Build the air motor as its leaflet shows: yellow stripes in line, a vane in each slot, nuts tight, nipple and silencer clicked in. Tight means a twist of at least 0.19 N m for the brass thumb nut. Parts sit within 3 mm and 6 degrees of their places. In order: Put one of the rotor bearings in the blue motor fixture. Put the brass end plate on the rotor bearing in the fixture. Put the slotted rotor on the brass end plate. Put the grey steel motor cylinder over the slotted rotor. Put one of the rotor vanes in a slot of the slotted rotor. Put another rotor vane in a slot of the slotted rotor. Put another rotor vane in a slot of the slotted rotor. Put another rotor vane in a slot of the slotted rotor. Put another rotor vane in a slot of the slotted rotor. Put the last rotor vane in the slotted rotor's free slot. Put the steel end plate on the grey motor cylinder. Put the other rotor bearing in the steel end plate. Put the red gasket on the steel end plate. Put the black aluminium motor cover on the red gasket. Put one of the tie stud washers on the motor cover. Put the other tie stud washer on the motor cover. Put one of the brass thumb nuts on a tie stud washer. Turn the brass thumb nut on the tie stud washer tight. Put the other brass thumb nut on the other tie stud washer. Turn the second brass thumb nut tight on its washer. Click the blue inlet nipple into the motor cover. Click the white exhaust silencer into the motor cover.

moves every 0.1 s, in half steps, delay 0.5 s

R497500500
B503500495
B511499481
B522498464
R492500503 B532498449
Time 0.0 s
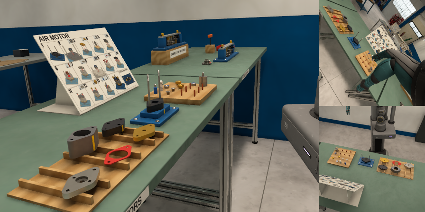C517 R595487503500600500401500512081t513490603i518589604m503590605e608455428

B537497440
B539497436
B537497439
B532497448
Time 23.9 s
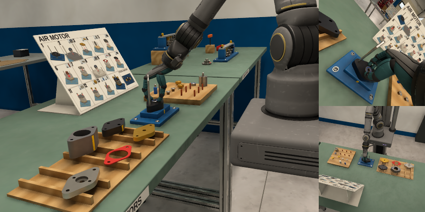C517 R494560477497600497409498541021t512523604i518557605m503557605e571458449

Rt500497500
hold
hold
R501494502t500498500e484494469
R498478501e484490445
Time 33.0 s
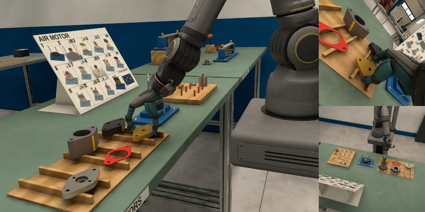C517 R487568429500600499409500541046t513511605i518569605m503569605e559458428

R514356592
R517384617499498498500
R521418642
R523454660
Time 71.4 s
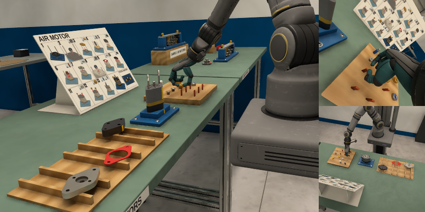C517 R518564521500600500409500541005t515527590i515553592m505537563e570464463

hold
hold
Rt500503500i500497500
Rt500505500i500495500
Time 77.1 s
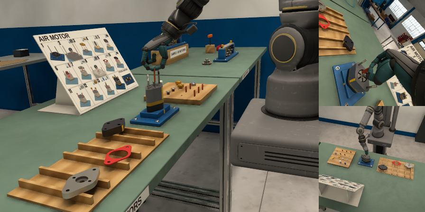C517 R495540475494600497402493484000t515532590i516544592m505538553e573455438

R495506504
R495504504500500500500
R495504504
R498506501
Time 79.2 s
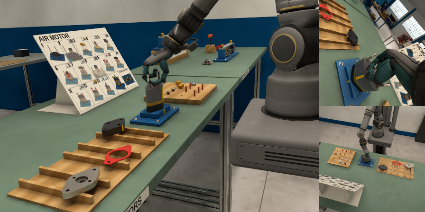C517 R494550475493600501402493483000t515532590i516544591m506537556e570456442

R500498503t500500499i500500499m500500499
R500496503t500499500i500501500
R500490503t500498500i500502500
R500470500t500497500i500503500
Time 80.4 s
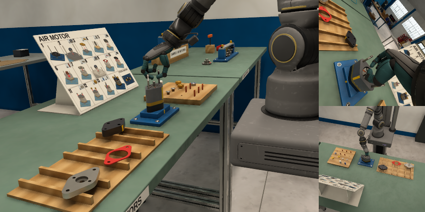C517 R495542476493600502401493485004t514527590i515550592m506536558e574455436

R589582606496544495500m500500502
R584594599498542494500
R579598593498538494500
R561590572499530496500
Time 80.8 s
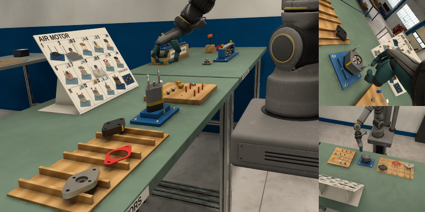C517 R510538493496600502401496510005t514526590i515552592m506536561e576455436

R540576547500520497500
R520552523
hold
R502510503
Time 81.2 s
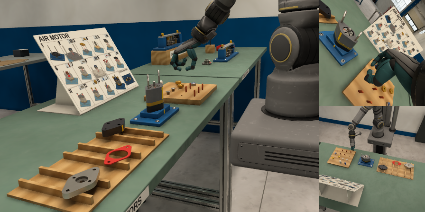C517 R524552510499600500406499533005t514526590i515552592m506536563e574457447

hold
hold
hold
hold
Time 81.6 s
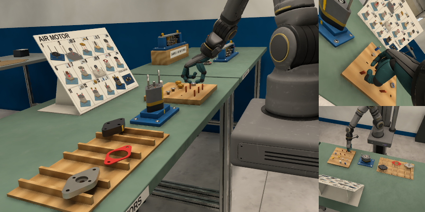C517 R529561516500600500409500541005t514526590i515552592m506536563e572460455

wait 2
R497512500e506504511
R497522500499502498500
R497530500
R497530500
R500522500
hold
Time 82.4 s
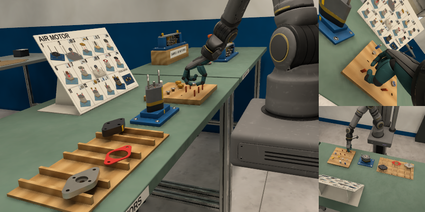C517 R529562516500600500409500541005t514526590i515552592m506536563e573460455

hold
hold
hold
Rt500504501i501495500
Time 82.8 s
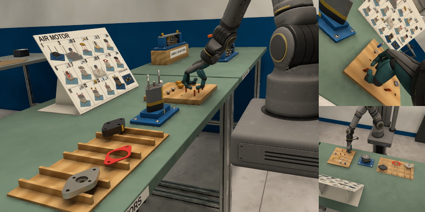C517 R529566516500600500409500542005t514526590i515552592m506536563e573462459

hold
Rt500504500i501495500
Rt500504500i500495500
Ri500495500
Rt500503500i500496499
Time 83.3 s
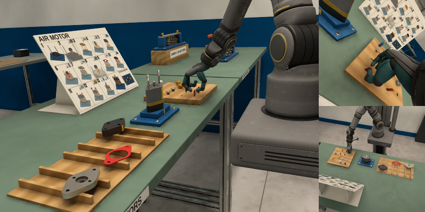C517 R529567516500600500409501542005t514527590i515552592m506536563e573462459

Rt500500499i500499499
Rt501502498i501497498m500500498
Rt501504497i501496497m500500497
hold
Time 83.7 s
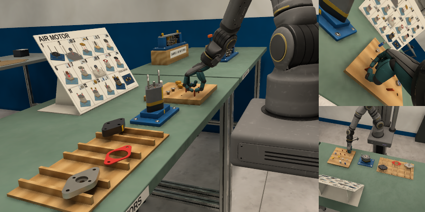C517 R529567516500600500409501542000t515531591i516546592m506536563e573462459

Ri500496498m500500497
Rm500500497
Ri501496498
Rm500500497
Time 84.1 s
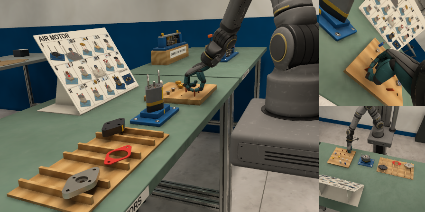C517 R529567516500600500409501542000t515532590i516544592m506536562e573462459

hold
hold
R498474501m500500498
R497446500498498501500
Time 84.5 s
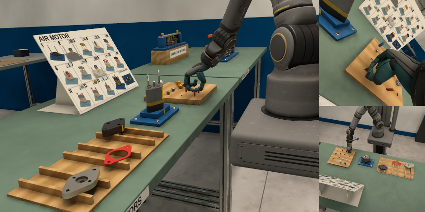C517 R529567516500600500409500542000t515532590i516544592m506536558e573462459

R488412491500494503500
R476392478500490503500m500501498
R457380460501482502500
R438380441501474502500
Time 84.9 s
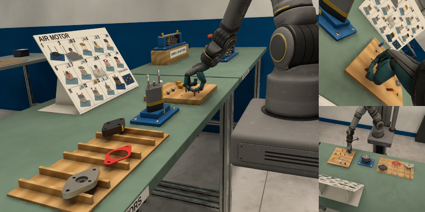C517 R529567516500600500409501542000t515532590i516544592m506536556e573462459

R427382430501468504500
R420388423501464504500
R411408414499460506500
R402432406499456506500
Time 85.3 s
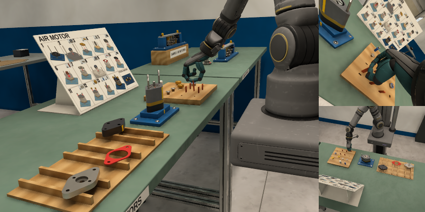C517 R527553514499600500408499538000t515532590i516544592m506537553e574457448

R395462399499452508500
R395488399499452508500
R416520418500462507500
R441544444499474506500
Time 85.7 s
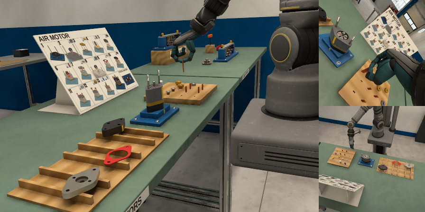C517 R513533501497600501402497519000t515532590i516544592m506537553e576455437

R467554470500486503500
R485552486
R495538496
hold
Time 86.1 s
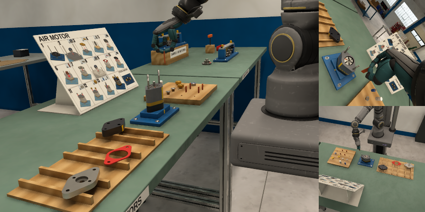C517 R499529486494600500400494496000t515532590i516544592m506537553e575455436

hold
hold
hold
hold
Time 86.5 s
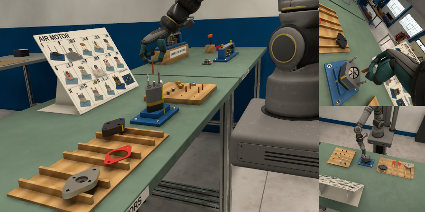C517 R493537481492600499401492488000t515532590i516544592m506537553e572456440

hold
hold
R500502500500498500500
R500506500503496500500
R502514499
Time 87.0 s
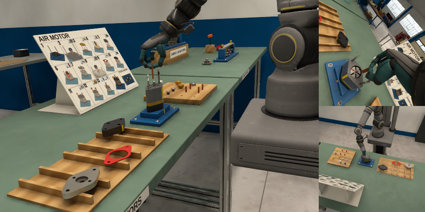C517 R493538481492600499401492488000t515532590i516544592m506537553e571456440

R503520498
R503522498
R501518502
R500514503
R497510502
R497508502
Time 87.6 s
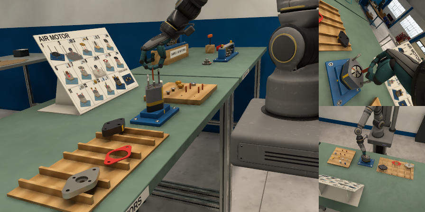C517 R493541480492600500401492486000t515532590i516544592m506537553e571456441

R495506504
R495504504
R497504502
R498506501
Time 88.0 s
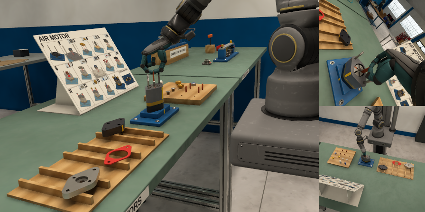C517 R493543481492600500401492486000t515532590i516544592m506537553e570456442

R500506500
hold
hold
hold
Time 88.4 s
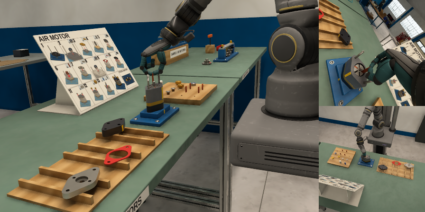C517 R493544481492600500401492486000t515532590i516544592m506537553e570457443

R501510502497500500500t501503499
R500518503493500498500t500502499m500500501
R500526503490500497500i500497499m500500502
R500530503488500497500t500501500i500498499m500500503
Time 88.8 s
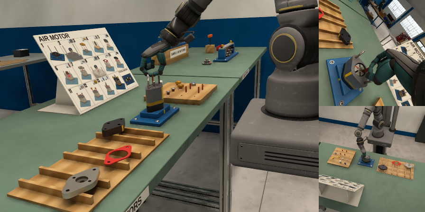C517 R493544481492600500401492486000t515532590i516544592m506537553e570457443

R500526503489500498500m500500503
R500520503492500499500m500500503
R498512501494500499500
R500506500i500499499m500500502
hold
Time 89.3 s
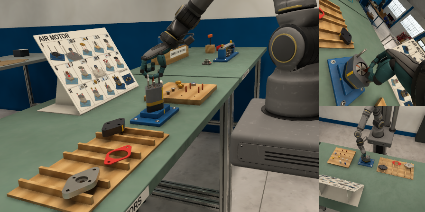C517 R493547481493600497401492486000t515532590i516544592m506537554e568458446

Rm499500502
hold
Rt500501499
Rt500501500i500499500
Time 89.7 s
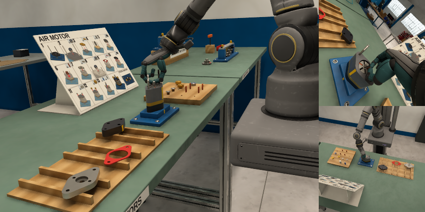C517 R493551481494599492401493486000t515531591i516544592m506537557e566459449

R498498501t500500501i500499500m501500499
Rt500499500i500501500
R498496501t500498500i500502500
R500480500t500497499i500503499
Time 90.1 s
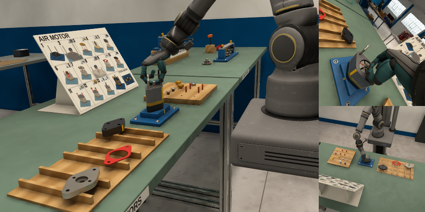C517 R493551481494599492401493486000t515532590i516544592m505537559e566459449

R500454500t500497500i499503500
R508430514500504500500t500496500i499506500m499500502
R522416536502510499500t500498500m499500503
R542426569502522496500m499500502
